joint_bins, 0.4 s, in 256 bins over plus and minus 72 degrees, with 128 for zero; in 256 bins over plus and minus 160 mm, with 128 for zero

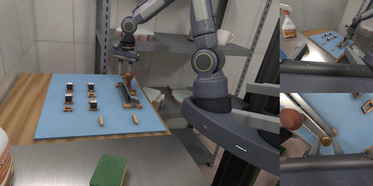R joints 77 7 26 113 -21 47 115, 249 -496 78, 0 0 -100, 45 -89 0, 34. L joints 15 14 2 117 68 69 56, 419 97 262, 22 -96 -18, -96 -25 15, 110. Torso joints 513. Base. Camera 813 219 416, -62 -66 -42, -76 64 12

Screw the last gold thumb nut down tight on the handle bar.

139 129 140 128 125 129 48 80 128 128 128 128 128 128 128 255 128 128 128 128
